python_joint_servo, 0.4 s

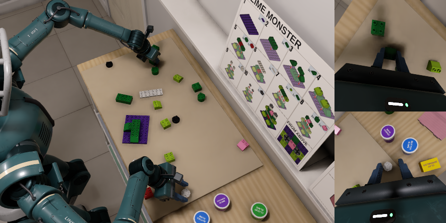R joints 106 70 -123 125 -135 73 97, 460 -356 80, 52 -31 -80, -51 -86 1, 44. L joints 98 29 -125 70 -98 54 73, 643 264 34, 38 18 -91, 42 -91 0, 30. Torso joints 392. Base. Camera 241 -759 1242, 23 51 -83, 89 -45 -4
right.servo_j([1.843, 1.217, -2.142, 2.186, -2.361, 1.280, 1.697])
right.gripper.move(0.044)
left.servo_j([1.717, 0.510, -2.175, 1.225, -1.705, 0.947, 1.278])
left.gripper.move(0.030)
torso.move(0.392)
base.move(0.000, 0.000, 0.000)

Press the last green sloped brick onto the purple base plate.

left.servo_j([1.765, 0.527, -2.157, 1.250, -1.683, 0.994, 1.257])
left.gripper.move(0.018)
